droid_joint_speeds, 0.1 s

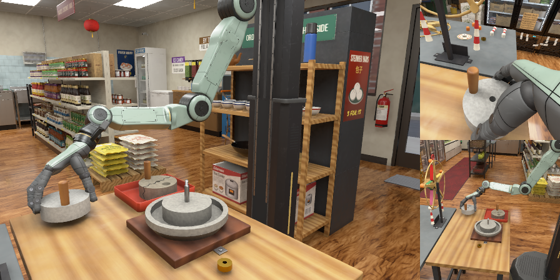R joints -4 21 72 30 -58 -1, 707 184 48, -7 48 -87, 99 13 -1, 114, tips 19 -1 150, 27 131 145, 5 133 146, -16 127 145. Torso joints 760. Camera 712 1005 371, -45 -87 -21, -89 46 0

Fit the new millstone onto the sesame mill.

[0.00, -0.01, 0.02, 0.00, -0.01, 0.00, 0.14, 0.000, 0.000, 0.000, 0.000, 0.000, 0.000, 0.000, 0.000, 0.000, 0.002, -0.103, 0.018, 0.000]
